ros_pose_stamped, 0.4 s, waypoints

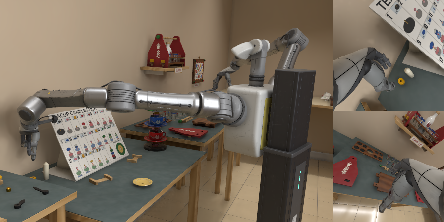R 502 -486 331, 0 0 -100, 100 0 0, 104, tips 9 -10 133, 25 112 135, 7 113 135, -11 113 131. L 666 695 117, 0 0 -100, -93 36 0, 51, tips 13 -17 134, 26 -84 136, 7 -85 136, -11 -44 71. Base. Camera -585 1363 570, 63 -76 -19, -76 -65 5
right_pose: {position: {x: 0.5020, y: -0.4859, z: 0.3314}, orientation: {x: -0.707, y: -0.707, z: 0.000, w: 0.001}}
right_gripper: {position: 0.1037}
right_thumb: {thumb_x: 0.0088, thumb_y: -0.0100, thumb_z: 0.1331}
right_index: {index_x: 0.0249, index_y: 0.1123, index_z: 0.1349}
right_middle: {middle_x: 0.0065, middle_y: 0.1127, middle_z: 0.1353}
right_ring: {ring_x: -0.0114, ring_y: 0.1131, ring_z: 0.1313}
left_pose: {position: {x: 0.6660, y: 0.6951, z: 0.1170}, orientation: {x: -0.566, y: 0.824, z: 0.001, w: 0.000}}
left_gripper: {position: 0.0512}
left_thumb: {thumb_x: 0.0131, thumb_y: -0.0170, thumb_z: 0.1342}
left_index: {index_x: 0.0260, index_y: -0.0843, index_z: 0.1355}
left_middle: {middle_x: 0.0071, middle_y: -0.0846, middle_z: 0.1355}
left_ring: {ring_x: -0.0106, ring_y: -0.0437, ring_z: 0.0712}
base: {forward: 0.0000, left: 0.0000, turn_left: 0.000}

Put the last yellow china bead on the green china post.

right_pose: {position: {x: 0.5027, y: -0.4851, z: 0.3314}, orientation: {x: -0.707, y: -0.707, z: 0.000, w: 0.002}}
left_pose: {position: {x: 0.6666, y: 0.6965, z: 0.0489}, orientation: {x: -0.604, y: 0.797, z: 0.001, w: 0.002}}
left_gripper: {position: 0.0514}
left_thumb: {thumb_x: 0.0131, thumb_y: -0.0178, thumb_z: 0.1342}
left_index: {index_x: 0.0260, index_y: -0.0849, index_z: 0.1355}
left_middle: {middle_x: 0.0071, middle_y: -0.0851, middle_z: 0.1355}
left_ring: {ring_x: -0.0106, ring_y: -0.0437, ring_z: 0.0704}
base: {forward: 0.0001, left: 0.0001, turn_left: 0.000}
